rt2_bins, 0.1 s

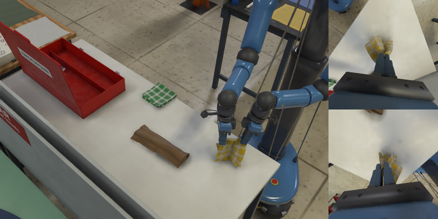R 568 -34 126, 9 13 -99, -77 -62 -16, 10. L 507 38 134, 25 -7 -96, 77 62 16, 4. Base. Camera 1457 400 1305, -52 -46 -72, -68 74 3

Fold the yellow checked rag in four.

0 127 127 133 131 125 116 240 130 129 132 129 125 115 244 128 128 128
